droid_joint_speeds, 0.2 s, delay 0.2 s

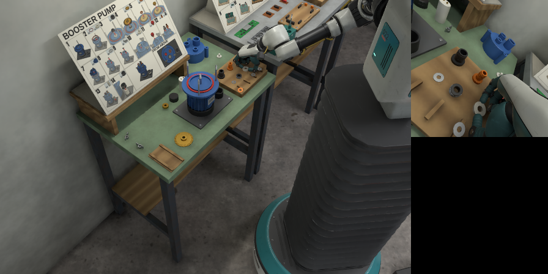R joints -31 46 98 6 -41 64, 297 -505 797, 0 0 -100, 83 -56 0, 10, tips 17 29 106, 18 65 107, 7 43 69, -10 41 61, -21 40 55. Torso joints 430. Base. Camera 574 733 1898, -6 -63 -77, -100 9 0

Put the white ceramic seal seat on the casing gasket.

[-0.24, 0.30, 0.30, -0.13, -0.07, 0.46, 0.93, 0.000, 0.000, 0.000, 0.000, 0.000, 0.000, 0.000, 0.005, -0.004, 0.000, 0.000, 0.000, -0.002, 0.004, -0.006, 0.000, 0.000, 0.000, 0.00]
